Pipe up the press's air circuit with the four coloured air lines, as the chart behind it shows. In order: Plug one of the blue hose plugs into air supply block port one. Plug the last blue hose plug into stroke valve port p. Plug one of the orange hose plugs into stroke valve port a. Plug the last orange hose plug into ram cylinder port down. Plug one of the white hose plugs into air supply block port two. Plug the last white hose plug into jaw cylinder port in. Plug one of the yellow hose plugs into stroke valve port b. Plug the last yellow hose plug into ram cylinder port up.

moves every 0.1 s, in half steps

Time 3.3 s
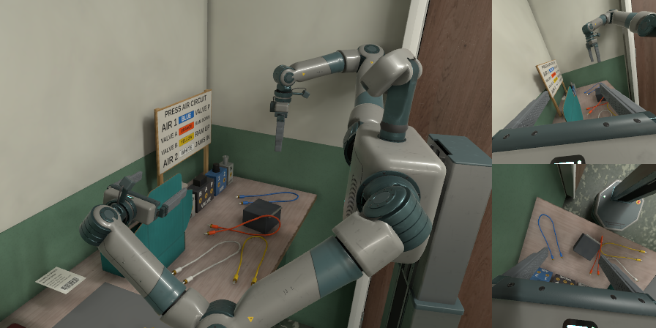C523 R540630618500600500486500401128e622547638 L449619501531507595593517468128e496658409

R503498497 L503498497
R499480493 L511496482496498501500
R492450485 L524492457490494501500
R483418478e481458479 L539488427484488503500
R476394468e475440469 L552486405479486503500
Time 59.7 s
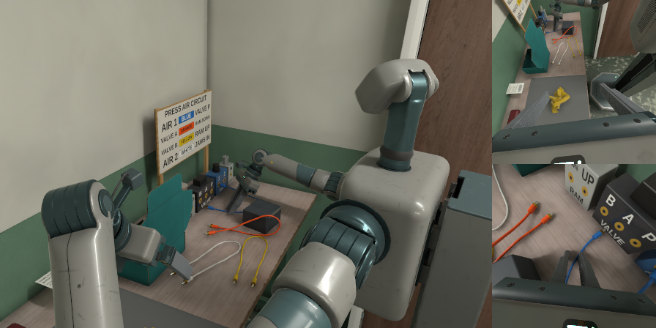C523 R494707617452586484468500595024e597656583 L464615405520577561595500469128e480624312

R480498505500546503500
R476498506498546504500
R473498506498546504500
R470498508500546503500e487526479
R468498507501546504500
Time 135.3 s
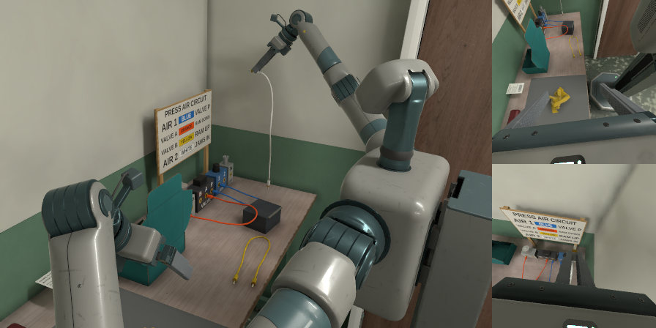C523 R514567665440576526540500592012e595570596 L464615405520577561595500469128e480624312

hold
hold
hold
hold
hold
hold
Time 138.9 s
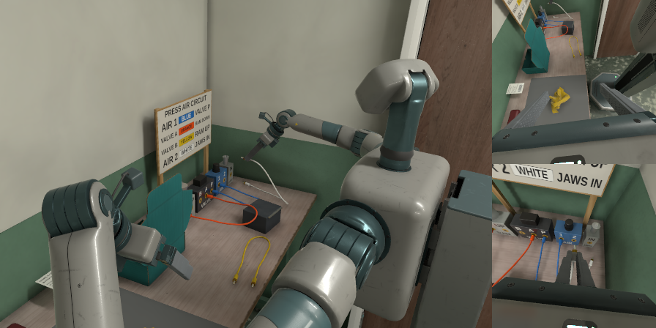C523 R510667663443578524539500592012e620618599 L464615405520577561595500469128e480624312

R467624514503500506500
R461614516504500504500
R459600518
R457580517
R457564517
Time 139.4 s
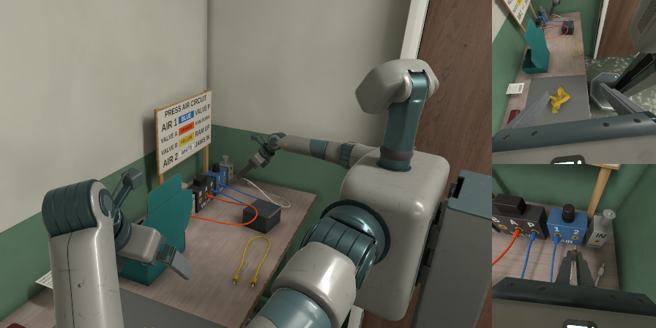C523 R501690666441577525539500592012e609630596 L464615405520577561595500469128e480624312

R461544516
R468528515
R480514510
R490506504
hold
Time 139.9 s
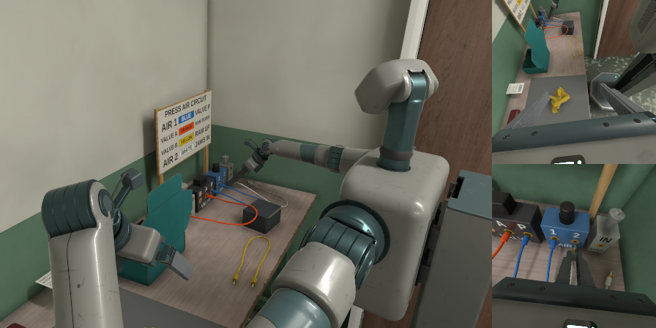C523 R495696669441577526539499592012e598633594 L464615405520577561595500469128e480624312

R500498500
hold
R501498499
hold
hold
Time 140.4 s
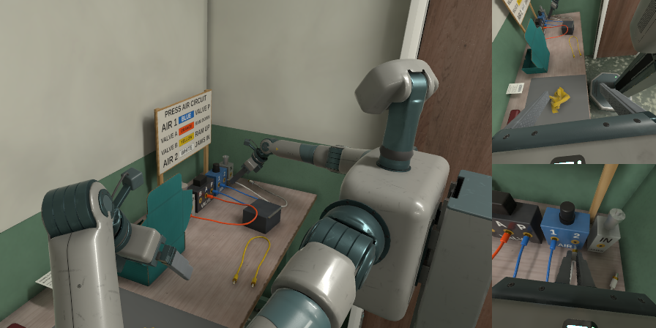C523 R495696669441577526539499592012e597633594 L464615405520577561595500469128e480624312

hold
R501498499499500501500
hold
R501498499
hold
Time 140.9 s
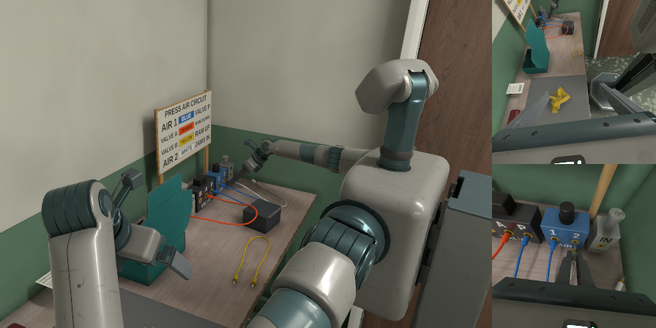C523 R495696669441576525539500592012e597633594 L464615405520577561595500469128e480624312

hold
hold
hold
hold
hold
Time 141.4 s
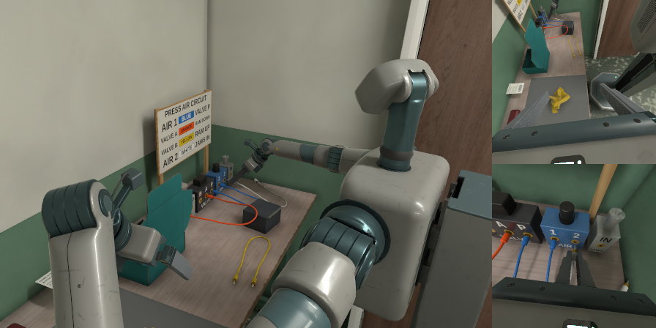C523 R495696669441576525539500592012e597633594 L464615405520577561595500469128e480624312

hold
hold
R496498501497498494500
R490498501495496488500
R481498503
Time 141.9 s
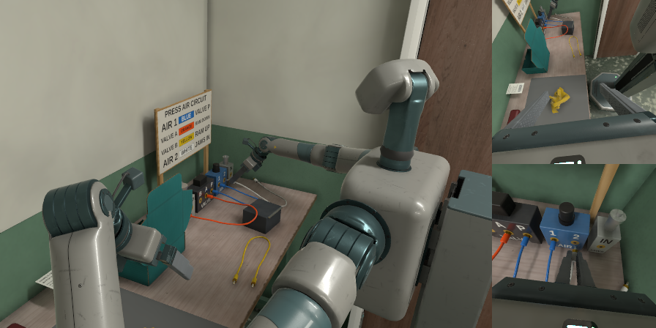C523 R494696669443579523538501593012e594632594 L464614405520577561595500469128e480624312

R478498506499498493500
R475498509
R475496511
R470496514
R468496515
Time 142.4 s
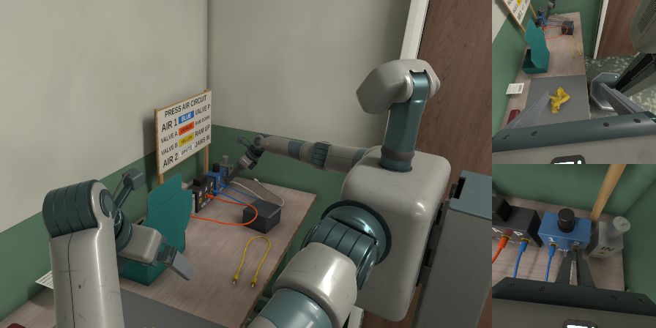C523 R490696671446581521537500593012e582629592 L465614405520577561595500469128e480624312

R471496513
hold
hold
hold
hold
